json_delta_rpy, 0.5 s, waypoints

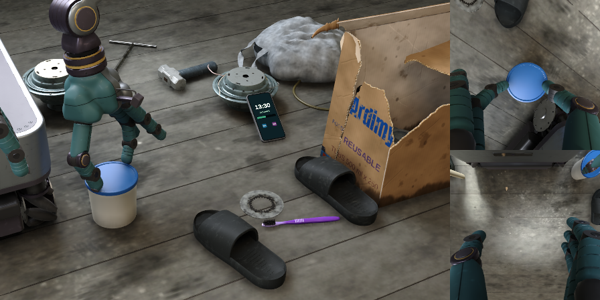R 550 43 412, 0 0 -100, 0 100 0, 202, tips 0 -119 232, 37 116 235, 0 116 235, -37 116 235. L 305 390 137, 16 9 -98, 57 -82 2, 86, tips 0 59 232, 37 -149 220, 0 -55 234, -37 -144 222. Camera 1500 34 1069, -71 38 -58, 46 89 2

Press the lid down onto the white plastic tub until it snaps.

{"right": {"position": {"x": 0.0, "y": 0.0, "z": -0.1}}, "left": {"position": {"x": -0.7, "y": 0.2, "z": -1.3}, "rotation": {"roll": -0.3, "pitch": -0.2, "yaw": 0.1}, "grip": 0.51, "thumb": {"thumb_x": 0.0, "thumb_y": 8.6, "thumb_z": 0.0}, "index": {"index_x": 0.0, "index_y": -15.8, "index_z": -13.9}, "middle": {"middle_x": 0.0, "middle_y": -10.0, "middle_z": 0.1}, "ring": {"ring_x": 0.0, "ring_y": -19.8, "ring_z": -14.7}}}
